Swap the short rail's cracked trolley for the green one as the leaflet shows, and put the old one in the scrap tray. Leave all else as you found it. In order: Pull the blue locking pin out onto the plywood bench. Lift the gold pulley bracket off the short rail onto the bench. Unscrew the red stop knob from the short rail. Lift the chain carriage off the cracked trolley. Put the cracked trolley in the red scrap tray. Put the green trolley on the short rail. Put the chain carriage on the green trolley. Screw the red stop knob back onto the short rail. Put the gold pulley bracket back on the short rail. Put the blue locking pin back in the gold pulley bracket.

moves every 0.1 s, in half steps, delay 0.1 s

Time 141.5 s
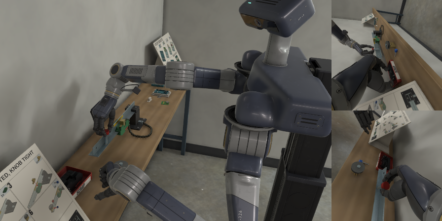C526 R448646499500600500439500421019t516529624i524562625m507564625r490543556l478541551e517576474 L460652421431571517478502403021t515478624i515429625m507456574r490460566l479461559e547646355

R500500500502600501500
R500500500502596501500e558542420
R500500500500588500500
R500500500500580500500
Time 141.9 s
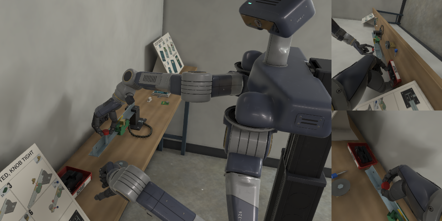C526 R448646498500600500401500485019t515529624i524562625m507564625r490543556l478541551e529580455 L460652421431571517478502403021t515478624i515429625m507456574r490460566l479461559e547646355

R500500500502578501500
R500500500502578501500
R500500500500576500500
R499500502501578498500t504521493m499490497
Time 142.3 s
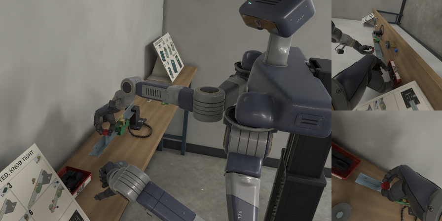C526 R448646498500600500413500550019t515530624i524562625m507564625r490543556l478541551e538593447 L460652421431571517478502403021t515478624i515429625m507456574r490460566l479461559e547646355

R499498502501584498500e485576519
R499498502502586501500e470570534
R501492503503570499500
R501486503501548498500
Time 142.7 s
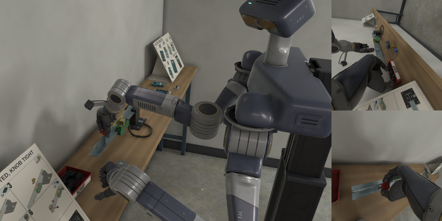C526 R448646498500600500451500587019t515529624i524562625m506564625r490543556l478541551e535604450 L460652421431571517478502403021t515478624i515429625m507456574r490460566l479461559e547646355

R501484503500526500500
hold
hold
hold
